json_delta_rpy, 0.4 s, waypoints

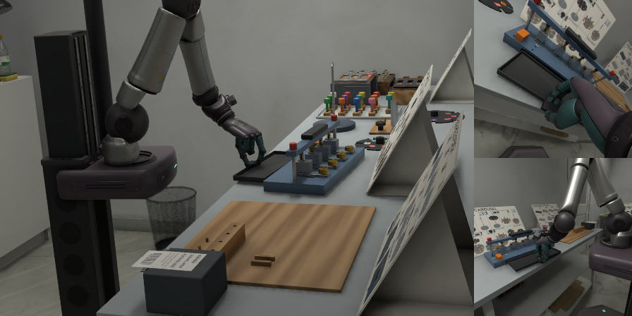R 351 215 24, 9 -3 -100, 95 -30 9, 17, tips 15 30 124, 24 62 126, 6 62 125, -10 42 56, -22 42 51. Base. Camera 717 -1793 568, -19 95 -25, 98 18 -6

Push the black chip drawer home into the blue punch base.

{"arm": {"position": {"x": 2.4, "y": -0.6, "z": 0.3}, "rotation": {"roll": -0.1, "pitch": 0.0, "yaw": 0.0}, "grip": 0.02, "thumb": {"thumb_x": 3.2, "thumb_y": 27.1, "thumb_z": -10.5}, "index": {"index_x": -3.0, "index_y": -15.7, "index_z": -5.7}, "middle": {"middle_x": -0.9, "middle_y": -13.4, "middle_z": -6.3}, "ring": {"ring_x": 0.2, "ring_y": -0.1, "ring_z": 0.0}, "little": {"little_x": 0.7, "little_y": -0.9, "little_z": 0.8}}}
